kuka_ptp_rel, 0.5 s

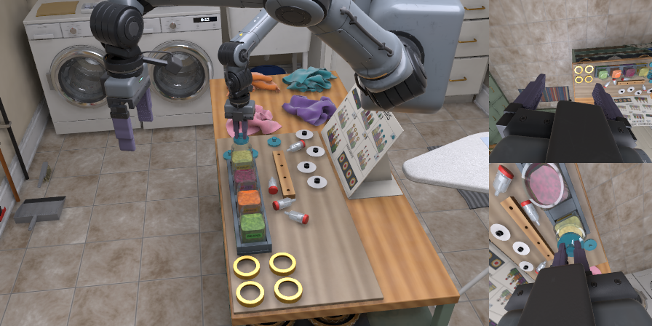R joints 78 40 -106 98 -68 -12 57, 446 -216 191, 0 0 -100, 100 1 0, 16. L joints -34 147 27 78 -78 48 114, 527 419 606, 0 0 -100, 0 -100 0, 94. Torso joints 713. Base. Camera 173 1188 1121, 15 -79 -59, -99 -16 -3

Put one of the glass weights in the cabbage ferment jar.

R: PTP_REL {A1 -0.87, A2 -0.51, A3 -0.20, A4 -0.81, A5 0.77, A6 -0.48, A7 -0.37}
R: GRIP(0.1)
